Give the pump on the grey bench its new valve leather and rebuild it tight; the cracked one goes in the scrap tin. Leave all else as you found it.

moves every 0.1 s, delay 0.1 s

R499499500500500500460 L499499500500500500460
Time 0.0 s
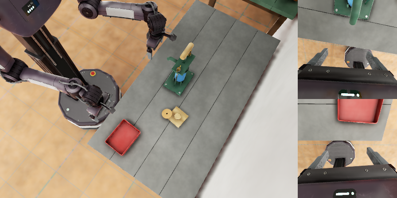C570 R438759329500600500453500412110e352703357 L504748411500600500453500412110e426699440

R501494502498501499460 L499497499501500498460
R505486504496502498460 L498494498501500495460
R509475508493503497500 L497489496502500490460
R513464511489504495500 L496484494504499486460
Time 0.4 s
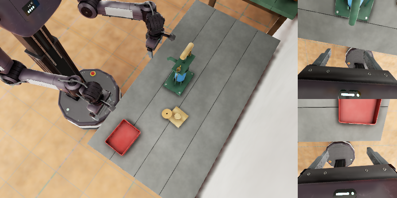C570 R441753331502600494450496413099e350703352 L504746410508600502453506412077e424700444

R516457513487505492460 L495481492504500484471
R517455514487505490463 L495479490504501483500
R518456515488503489500 L495478489503502482500
R517458514489502487500 L495477488501503482500
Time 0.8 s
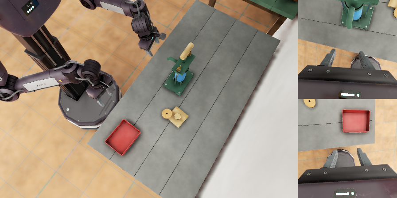C570 R447737337513596475444487418049e352700335 L503738406531595508456522413059e425701456

R516461513490501485500 L494476487500505483500
R514465513491499484500 L493474485498508484500
R513468512492498484500 L493474484496510486500
R512470511493497484500 L492476484495512488500
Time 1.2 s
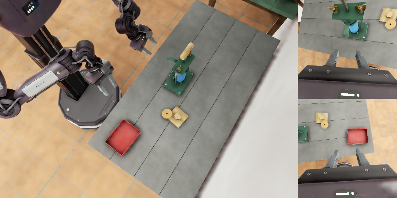C570 R454720342534586461440488421048e361691316 L500727400554584503455532417048e435696473

R511472510494497484500 L493478484494515491500
R510474510494496484500 L493479485493516493500
R509476510495495484500 L493481486492516495500
R507479509496495484500 L493484488492517498500
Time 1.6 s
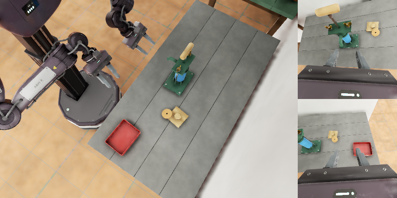C570 R459708346556570456443494418048e372676301 L497718393564575482442532425048e449683486

R505483507496496487500 L493485489493517499500e518464523
R503487504497497491500 L493486489492517500500
R501493503499498495500 L493487489492517501500
L493488489492518502500
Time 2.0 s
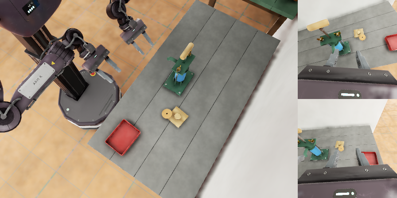C570 R462702348570556456447500415048e382659293 L495712388557571458425524439048e458667497

L493488490492517502500
L493490491493517503500
L493491491493517504500
L493490492493517504500
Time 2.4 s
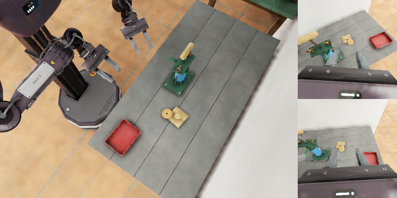C570 R462701349570556456447500415048e383658293 L492708384540567438410515459048e457659504

L492491493493517504500
R499499500 L493491493493517504500
L493492494493516504500
L492492494494516505500
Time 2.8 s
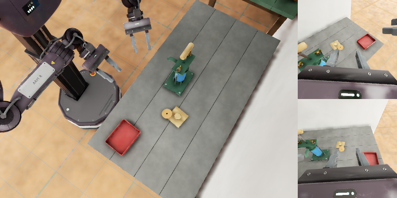C570 R462701349570556456447500415048e383658293 L490704381518561423402506482048e457655507

L493493495495513504500
L495494496496509503500
L496496498497506502500
hold
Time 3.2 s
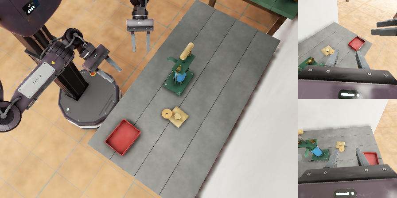C570 R462701349570556456447500415048e383658293 L488701379501556417400500499048e458655506

L497499500
hold
hold
hold
hold
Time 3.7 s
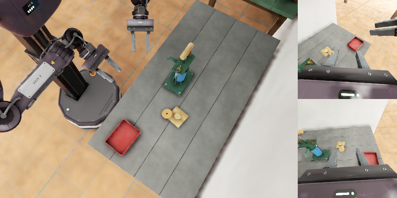C570 R462701349570556456447500415048e383658293 L487701379500556417400500500048e458655506

R497500499 L497500499
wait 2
R498499500
hold
B500501500
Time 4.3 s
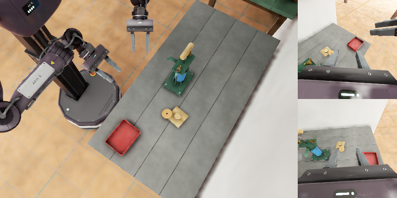C570 R462701349570556456447500415048e383658293 L487701379500556417400500500048e458655506

B502505499
B506514497
B511524495
L503500503500500500500 B514533494
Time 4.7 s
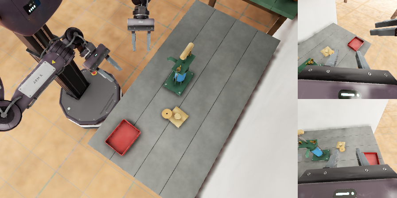C570 R464701350570556456446501416048e385658295 L489701380499556417400500501048e460655507

B517540493
B520546491
B522550490
B523554490
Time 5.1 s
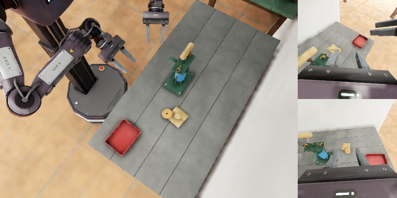C570 R479701361569556454444500417048e397658306 L505701390497556417400500503048e477655516

B524556490
B525556489
B524554489
B522551490
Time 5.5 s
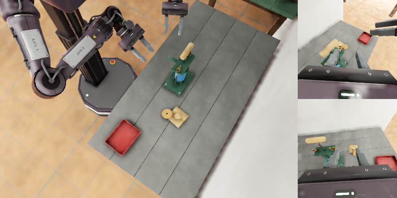C570 R499701374567556452442500419048e414658321 L526701402495556417400500507048e502655529

B520547491
R496499499500500499500 B518542492
B515534493
B511526495
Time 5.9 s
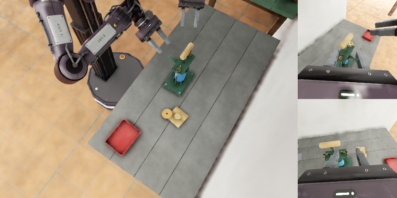C570 R515701384566556450439500420048e430657334 L543701412492556417400500509048e523655539

B508517497
B504508498
hold
hold
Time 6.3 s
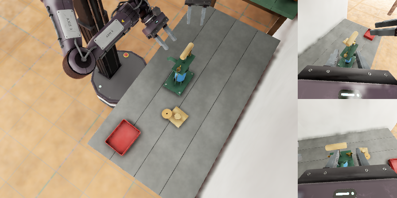C570 R521701387565556449439500421048e436657339 L549701414491556417401500510048e532655543

hold
hold
hold
hold
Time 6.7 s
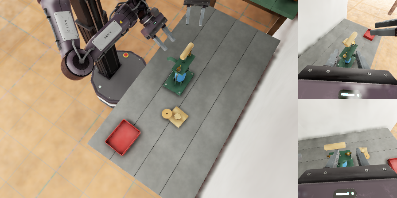C570 R519701386566556449439500421048e436657339 L548701414492556417401500510048e531655543

hold
hold
R497499499
hold
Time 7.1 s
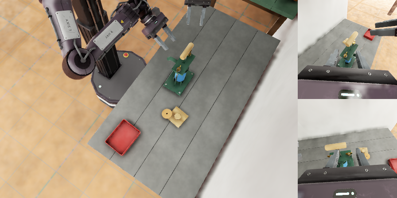C570 R520701387566556449439500421048e436657339 L548701414491556417401500510048e532655543

R499503500e499504500 L499502500
R499509501e500511501 L499509500e501511498
R499517500e500518500 L499517500e501519498
R499522500e500522500 L499522500e500524498
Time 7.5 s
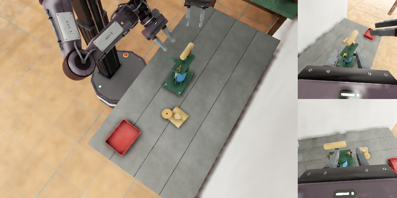C570 R520704387566556449439500421048e437659339 L548705414491556417401500510048e532657543

R498526500e501521500 L499525500e500525498
R498525500e501521500 L498524500e500523498
R498521500e500521500 L498521500e501522498
R498519500e499522500 L499519500e501522498
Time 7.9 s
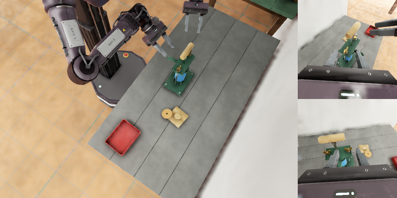C570 R520716386566556449439500421048e437668339 L548716414491556417401500510048e531667543

R498519500e498523500 L499519500e501522498
R498517500e497524501 L499517500e501521499
R498512500e496523501 L498511500e501518499
hold
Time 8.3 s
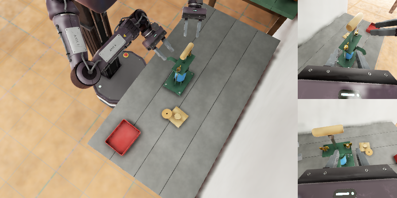C570 R520724387566556449439500421048e437677339 L548724414491556417401500510048e531676543

hold
R499499500
hold
L499500500
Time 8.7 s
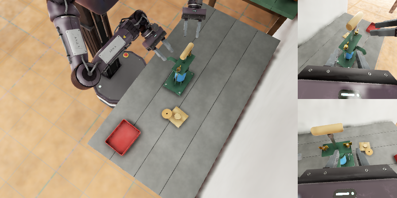C570 R520724387566556449439500421048e436680339 L548724414492556417401500510048e532678543

R500501499 L499501499
R504505496 L498505493
R510510491500501500500 L498510486
R517516485 L499516478500499500500
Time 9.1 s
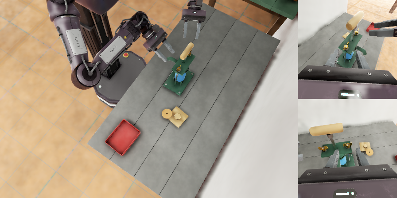C570 R522726385565556449438500421048e436680339 L548726412491556417401500510048e532679542

R521520482500502500500 L498519473
R520520482 L497519473500499500500
R517516485 L497516477
R512512489 L497511483500499499500
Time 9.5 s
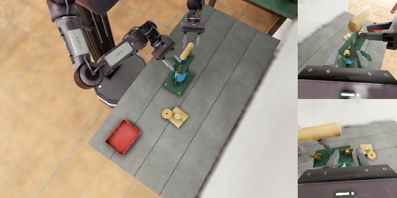C570 R531734378564556447437500423048e438682340 L548734400492556417400499509048e533688532

R507508493500500500460 L497507489500499499460
R503504497500500500460 L498504495500500500460
R500501500500500500460 L499501499500500500460
hold
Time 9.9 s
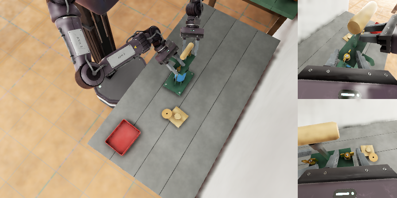C570 R535737375564556447437500423046e439682341 L547737396493556417400500509046e533692527

R499499500500500500462 L499499500500500500461
hold
hold
hold
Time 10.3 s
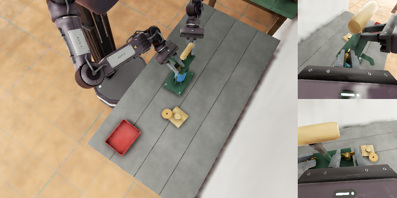C570 R535737375564556447437500423037e439683341 L547737396492556417400500509014e534692526

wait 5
R499498500500495499500 L499499499500496500500
R499498501500490499500 L500499499500491500500
R500498501500485500500 L500499499500487499500
R500498501500482500500 L500499499500485499500
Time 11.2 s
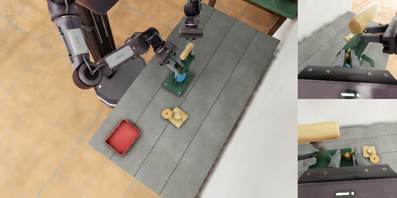C570 R535737375568556453444500417037e438680339 L547737396499556417400499501014e533693527

R500498501500480499500 L500499499500484500500
R499498501500480499500 L500499499500484500500
R499498501500481500500 L500499499500485500500
R499498501500482500500 L500499499500485500500
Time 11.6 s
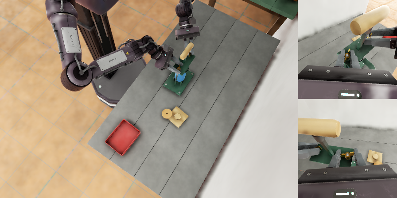C570 R535737376579556476470500404037e431671334 L548737396519556419403500477014e529696529

R499498502500481499500e485486494 L500499499500485500500
R499498502500482499500 L500499499500485500500
R499498501500485500500 L500499500500488500500
R499498501500488500523 L500499500500491500540e498505492
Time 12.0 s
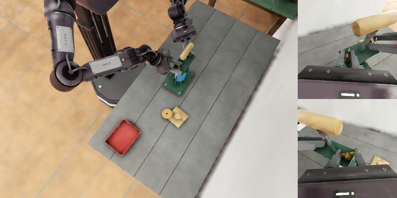C570 R535737377583556498498500400037e425665332 L548737397537556426411500455014e525701528

L499499500500495500540
L499499499500498500540
R499498500500500500500 L499499499500500500540
L499500500500500500536
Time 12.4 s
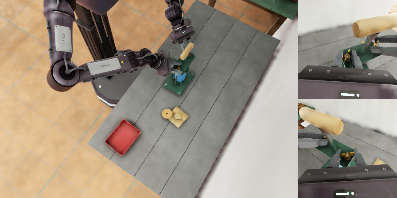C570 R535737377583556505506500400038e423663331 L549737396542556428414500450031e525702526

hold
hold
hold
L499499501
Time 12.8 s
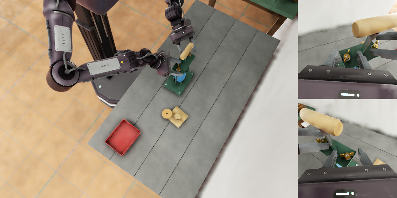C570 R535737377583556505506500400060e423663331 L549737396542556428414500450060e525702526

hold
R497500500 L501499500
R489497495500501499500 L509496494
R482495488 L519493489
R486495479500502500500 L523494496
